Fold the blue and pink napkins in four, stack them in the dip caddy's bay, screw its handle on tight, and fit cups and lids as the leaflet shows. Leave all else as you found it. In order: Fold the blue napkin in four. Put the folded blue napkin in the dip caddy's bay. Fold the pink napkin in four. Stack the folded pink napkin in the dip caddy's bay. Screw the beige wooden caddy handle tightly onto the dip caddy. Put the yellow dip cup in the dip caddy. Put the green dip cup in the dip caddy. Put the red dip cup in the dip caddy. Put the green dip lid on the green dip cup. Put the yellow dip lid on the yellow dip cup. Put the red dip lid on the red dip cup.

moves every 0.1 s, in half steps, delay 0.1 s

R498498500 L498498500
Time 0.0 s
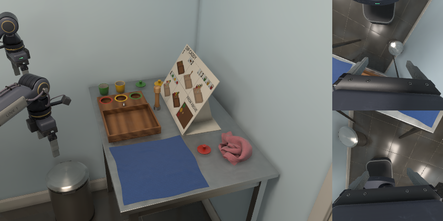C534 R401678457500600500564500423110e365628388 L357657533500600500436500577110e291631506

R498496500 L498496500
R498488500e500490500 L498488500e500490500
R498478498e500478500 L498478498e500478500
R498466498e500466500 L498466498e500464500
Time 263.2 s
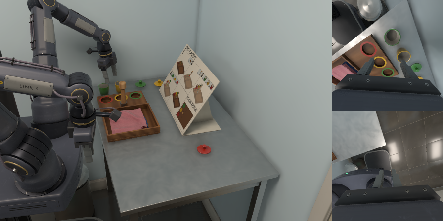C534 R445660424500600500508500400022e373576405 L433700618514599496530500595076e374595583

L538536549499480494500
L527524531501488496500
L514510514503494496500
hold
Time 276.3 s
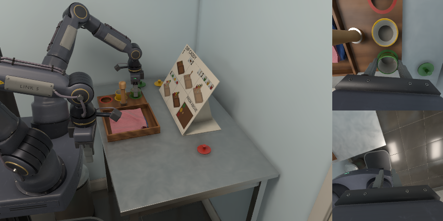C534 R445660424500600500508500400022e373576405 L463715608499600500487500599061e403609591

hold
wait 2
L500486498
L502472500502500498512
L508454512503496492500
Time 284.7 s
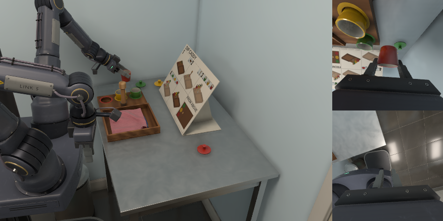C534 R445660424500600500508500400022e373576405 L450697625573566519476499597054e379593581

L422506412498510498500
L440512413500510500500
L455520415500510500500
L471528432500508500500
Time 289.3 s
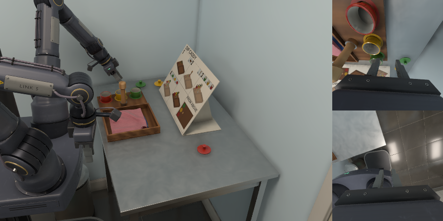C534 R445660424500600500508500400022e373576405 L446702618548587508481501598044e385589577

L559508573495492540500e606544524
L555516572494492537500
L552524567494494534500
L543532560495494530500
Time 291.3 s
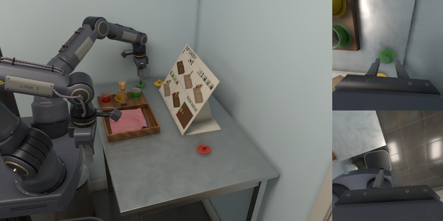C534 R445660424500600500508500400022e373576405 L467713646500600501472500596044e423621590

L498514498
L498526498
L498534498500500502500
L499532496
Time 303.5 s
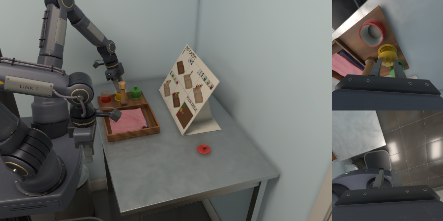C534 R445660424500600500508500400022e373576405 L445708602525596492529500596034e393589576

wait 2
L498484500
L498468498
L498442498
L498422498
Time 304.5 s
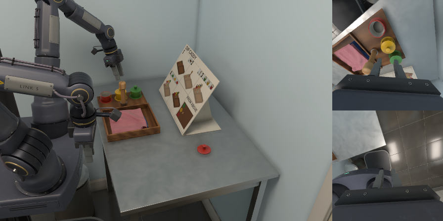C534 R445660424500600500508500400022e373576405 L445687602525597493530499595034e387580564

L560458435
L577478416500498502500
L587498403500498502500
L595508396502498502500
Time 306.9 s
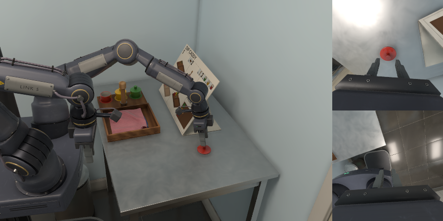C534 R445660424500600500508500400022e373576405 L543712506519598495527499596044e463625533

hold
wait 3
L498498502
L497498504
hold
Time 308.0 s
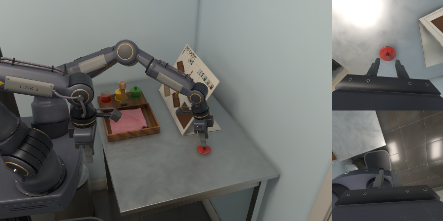C534 R445660424500600500508500400022e373576405 L543713507519598495527499596044e463625533

L500528502
L500532502498500500500
L498530500
L498520500
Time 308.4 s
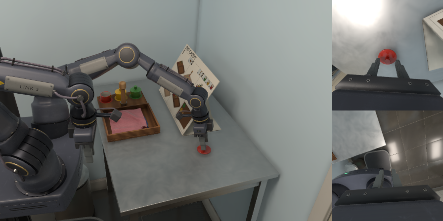C534 R445660424500600500508500400022e373576405 L543719507519598494527500596044e464628533

L498510502
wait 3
L498498500500500500460
L498498500500500500460
L498498500500500500460
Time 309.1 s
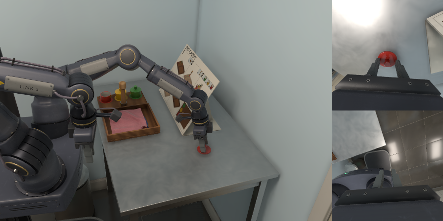C534 R445660424500600500508500400022e373576405 L543721507519598494527500596044e465630533

hold
L498498500500500500461
hold
hold
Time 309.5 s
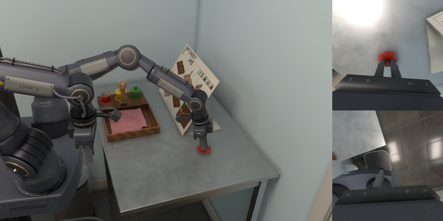C534 R445660424500600500508500400022e373576405 L543721507519598494527500596016e465630533

hold
L496492501
L494482501
L483466505
L468450509
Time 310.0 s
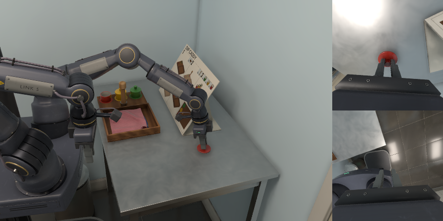C534 R445660424500600500508500400022e373576405 L543719507519598494527500596016e464629533

L446440519
L422436529e449414548
L402442542
L386448552
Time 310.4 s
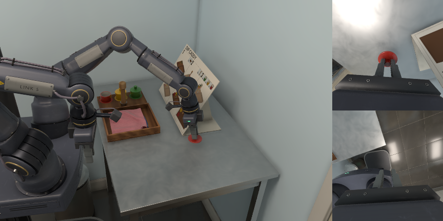C534 R445660423500600500508500400022e373576405 L530707511520598495527500596016e457614539

L379456559
L380466563
L379474569500498502500
L382484573
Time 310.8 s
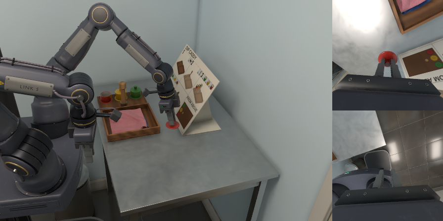C534 R445660424500600500508500400022e373576405 L506699523520598494527500596016e439596550

L383488578500498502500
L383490580
L381490581500498500500
L381492579500496500500
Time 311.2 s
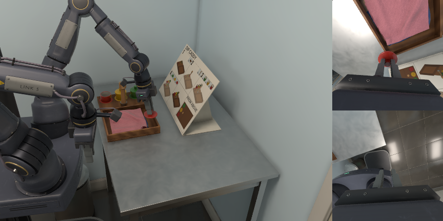C534 R445660424500600500508500400022e373576405 L482697539519598494526501597016e419586558

L383492580
L385492580502496502500
L389494579
L393496579502496500500
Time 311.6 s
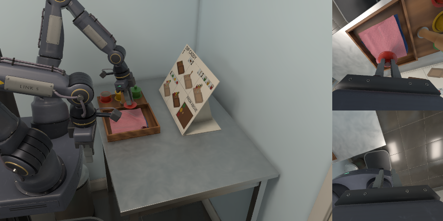C534 R445660424500600500508500400022e373576405 L459695555520598495523500597016e398580561

L402498579500496500500
L410500578500496502500
L422502580500496502500
L432504588
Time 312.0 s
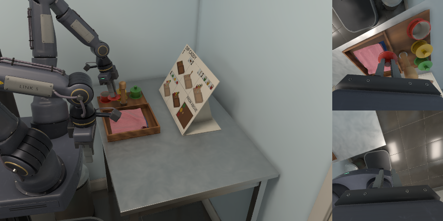C534 R445660424500600500508500400022e373576405 L439695571520598495520501598016e384576556

L446506590502496500500
L459510588
L471512578502498500500
L480518561500498500500
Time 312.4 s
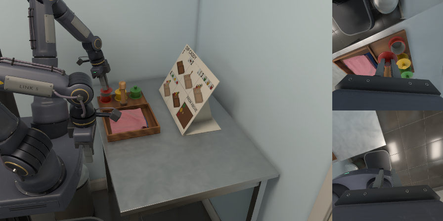C534 R445660424500600500508500400022e373576405 L429697589520598496517500598016e383577557

L485518540
L493516519
L497510506
hold
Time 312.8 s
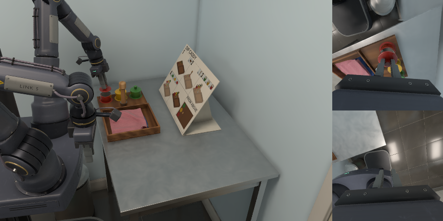C534 R445660424500600500508500400022e373576405 L426701597520598496517501599016e386580563

L500500498
hold
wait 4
L501498496
hold
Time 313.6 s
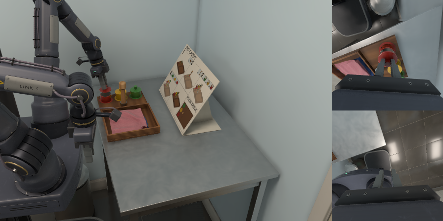C534 R445660424500600500508500400022e373576405 L426701597520598496517501599016e386580564

hold
hold
L498506498
L499512496502500500500
L499522496
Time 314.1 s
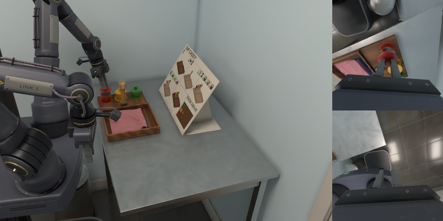C534 R445660424500600500508500400022e373576405 L426701597520598496517500599016e386580564

L498526498
L498524500
L498518500500500500518
L498510498
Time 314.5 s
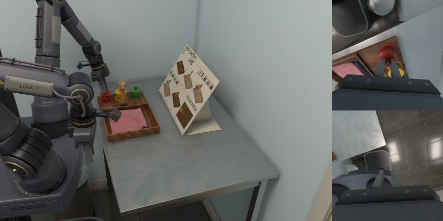C534 R445660424500600500508500400022e373576405 L426707596520598497517500599016e388582567

hold
hold
hold
hold
L500488500
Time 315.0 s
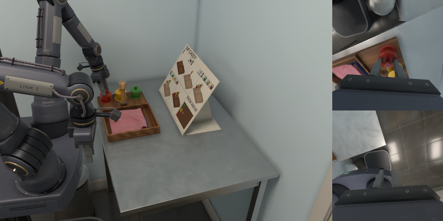C534 R445660424500600500508500400022e373576405 L426708596519598497517500599034e389583568

L500474500500500500536
L498454502500498498500
L495436503
L490420512501498496500
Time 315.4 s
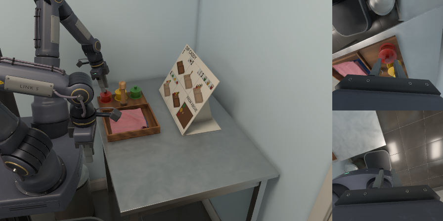C534 R445660424500600500508500400022e373576405 L426702597520598497516500599034e387581565

L484410522499498496500
L478402533499498494500
L475400538497498491500
L475406540498496489500
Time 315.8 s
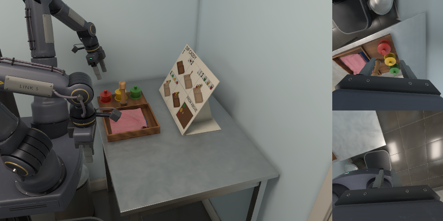C534 R445660424500600500508500400022e373576405 L423683602524597497515499599070e380575553

L475416538499496492500
L481440527499498494500
L489462516
L494480509
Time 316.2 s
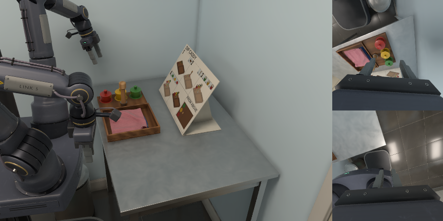C534 R445660424500600500508500400022e373576405 L418668609529596497513500599070e378573547

hold
hold
L500500498
hold
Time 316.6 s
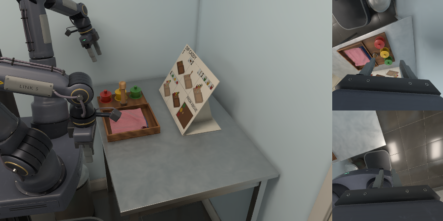C534 R445660424500600500508500400022e373576405 L418666609529596496513500599070e378573547

hold
hold
hold
hold
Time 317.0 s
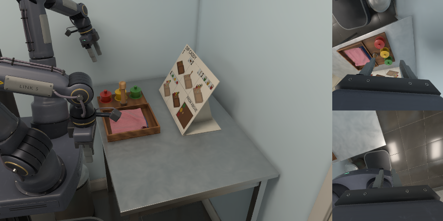C534 R445660424500600500508500400022e373576405 L418666609529596496513500599070e378573547

hold
hold
hold
hold
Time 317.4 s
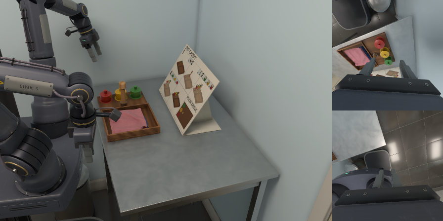C534 R445660424500600500508500400022e373576405 L418666609529596496513500599070e378573547

done
